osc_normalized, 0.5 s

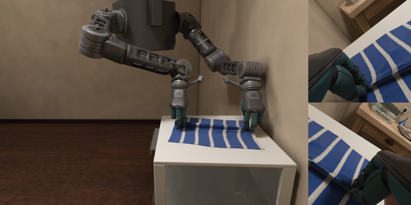R 510 -130 901, 0 1 -100, 74 -68 -1, 0, tips 15 33 123, 24 45 124, 6 45 124, -10 43 56. L 674 40 900, 0 0 -100, -78 62 0, 0, tips 15 -38 124, 24 -48 125, 5 -49 124, -10 -43 56. Base. Camera 1114 -579 1209, -84 46 -28, 49 87 -4

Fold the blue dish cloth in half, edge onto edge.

[0.188, -0.201, 0.477, -0.081, -0.087, 0.066, 1.00, 0.000, 0.000, 0.000, 0.000, 0.000, 0.000, 0.000, 0.000, 0.000, 0.000, 0.000, 0.000, 0.138, -0.155, 0.459, -0.077, -0.094, 0.028, 1.00, 0.000, 0.000, 0.000, 0.000, 0.000, 0.000, 0.000, 0.000, 0.000, 0.000, 0.000, 0.000, 0.000, 0.000, 0.000]
